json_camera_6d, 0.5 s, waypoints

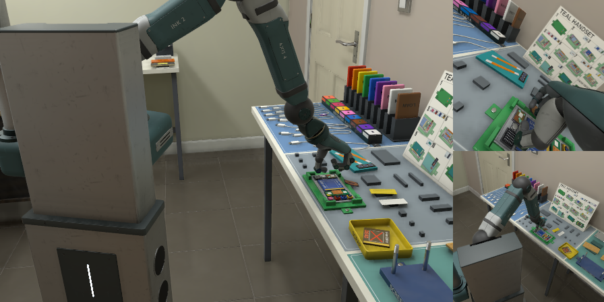R 298 62 1247, 2 88 47, 99 -7 10, 18, tips 17 24 107, 17 70 107, 6 43 74. Base. Camera 573, -3 -92 -38
{"arm": {"position": [0.298, 0.062, 1.247], "rotation": [-0.123, -0.470, 0.874, 0.992, -0.074, 0.100], "gripper": 0.018, "thumb": [0.017, 0.024, 0.107], "index": [0.017, 0.070, 0.107], "middle": [0.006, 0.043, 0.074]}, "base": [0.000, 0.000, 0.000]}

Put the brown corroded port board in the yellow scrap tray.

{"arm": {"position": [0.299, 0.079, 1.255], "rotation": [-0.124, -0.471, 0.873, 0.992, -0.074, 0.101], "gripper": 0.018, "thumb": [0.017, 0.024, 0.107], "index": [0.017, 0.070, 0.108], "middle": [0.006, 0.043, 0.074]}, "base": [0.000, 0.000, 0.000]}
